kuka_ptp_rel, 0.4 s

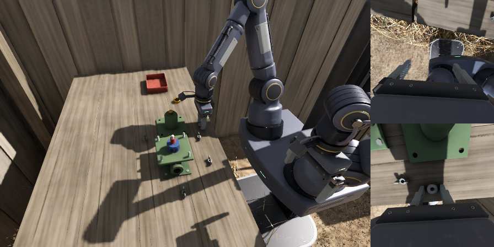R joints 2 13 6 128 -31 45 33, 333 -216 18, 0 0 -100, -10 -100 0, 40. L joints -32 -23 -6 127 -21 85 30, 220 220 173, 0 0 -100, 0 -100 0, 110. Torso joints 403. Base. Camera 607 440 641, -22 -72 -66, -96 29 0

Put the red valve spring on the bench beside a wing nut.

R: PTP_REL {A1 -5.44, A2 -0.18, A3 4.09, A4 -11.70, A5 5.41, A6 13.84, A7 1.09}
R: GRIP(29.7)
